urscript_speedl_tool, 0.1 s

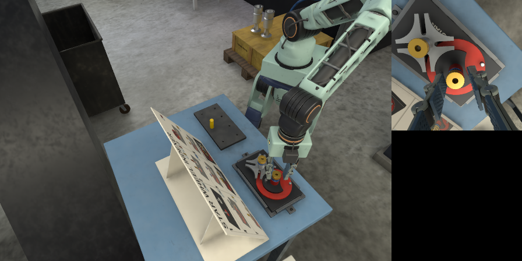R 202 680 403, 0 100 0, 100 0 -8, 37. Base. Camera 1655, -5 76 65, 100 7 0

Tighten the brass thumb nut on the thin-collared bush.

speedl(in_tool([0.000, 0.000, 0.000, 0.00, 0.00, -1.08]), a=5)
rq_move(187)
set_base([0.000, 0.000, 0.00])
